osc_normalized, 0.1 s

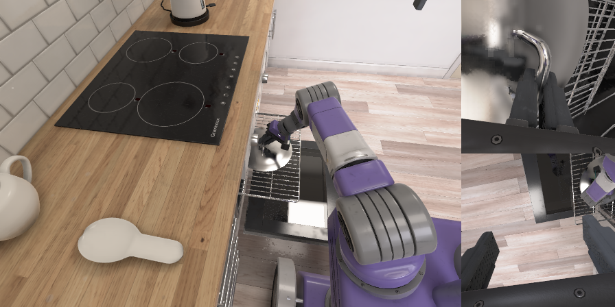R 425 58 1211, 0 0 -100, 0 100 0, 94. L 545 394 598, 4 61 -79, 1 79 62, 10. Camera -166 368 1426, 60 15 -79, 18 -98 -4

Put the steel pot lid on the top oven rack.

[0.000, 0.000, 0.000, 0.000, 0.000, 0.000, -1.00, -0.001, 0.000, -0.006, 0.000, 0.000, 0.000, 0.41]
